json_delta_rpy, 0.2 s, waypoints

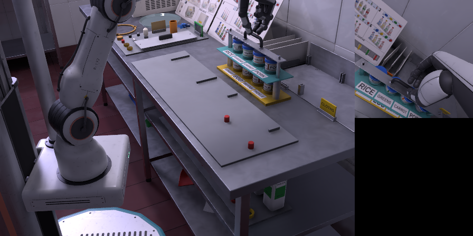R 656 419 222, 0 2 -100, 91 41 1, 10, tips 22 53 175, 33 85 177, 9 84 177, -14 61 79, -31 59 72. Camera 378 -976 722, -1 85 -53, 100 -2 -5

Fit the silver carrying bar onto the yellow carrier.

{"arm": {"position": {"x": -12.4, "y": -26.1, "z": 22.8}, "rotation": {"roll": 0.1, "pitch": -0.4, "yaw": 0.0}, "grip": 0.13, "thumb": {"thumb_x": 0.0, "thumb_y": -6.0, "thumb_z": 1.0}, "index": {"index_x": 0.0, "index_y": 4.0, "index_z": 1.0}, "middle": {"middle_x": 0.0, "middle_y": 5.0, "middle_z": 1.0}, "ring": {"ring_x": 0.0, "ring_y": -1.0, "ring_z": 2.0}, "little": {"little_x": 0.0, "little_y": -1.0, "little_z": 2.0}}}
